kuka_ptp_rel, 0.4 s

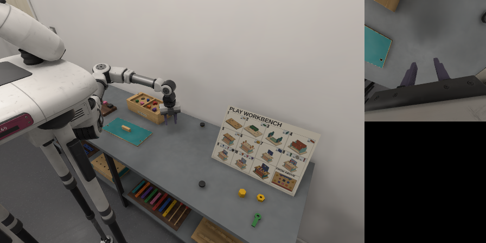R joints -44 103 94 118 80 81 -119, 655 -108 941, -1 0 -100, 73 -68 -1, 43. Torso joints 656. Base. Camera -51 -714 1651, 64 47 -61, 58 -81 -3

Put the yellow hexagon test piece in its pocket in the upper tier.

PTP_REL {A1 13.69, A2 -0.94, A3 -0.19, A4 -2.58, A5 -0.03, A6 0.91, A7 -2.12}
